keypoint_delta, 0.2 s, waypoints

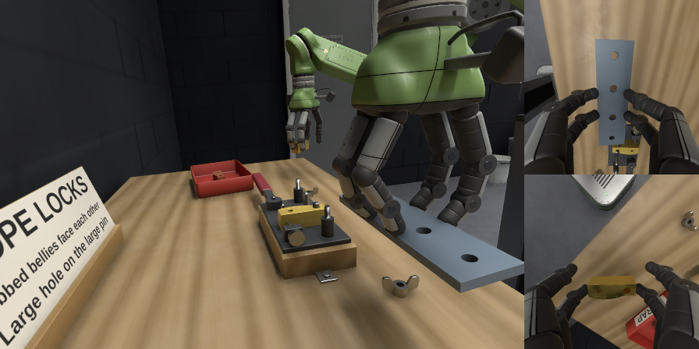R 114 141 824, 0 100 0, -54 0 -84, 97, tips 18 -57 147, 18 57 147, -18 42 148, -18 -42 148. L 124 112 245, 0 100 0, -98 0 -18, 34, tips 19 24 144, 18 -26 146, -18 -26 146, -18 27 145. Base. Camera 1100, -2 27 96, 100 7 0

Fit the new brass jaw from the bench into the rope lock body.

R494470475472501517529501481t500499500i500499500m500481498r500519498 L501499500514500503484500497t500467483i500544479m500543478r500452466
